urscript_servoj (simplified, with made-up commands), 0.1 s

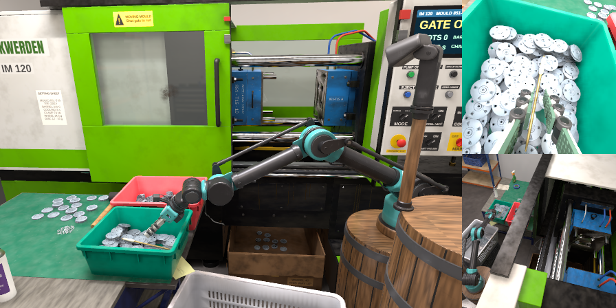R joints -101 63 114 -13 47 -161, 62 984 111, 4 69 -72, 100 -6 0, 17. Camera -918 583 756, 95 8 -31, 8 -100 -1
servoj([-1.7563, 1.1081, 1.9917, -0.2309, 0.8276, -2.8121])
rq_move(217)

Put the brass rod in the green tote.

servoj([-1.7637, 0.9891, 2.0073, -0.2432, 0.8133, -2.7967])
rq_move(141)
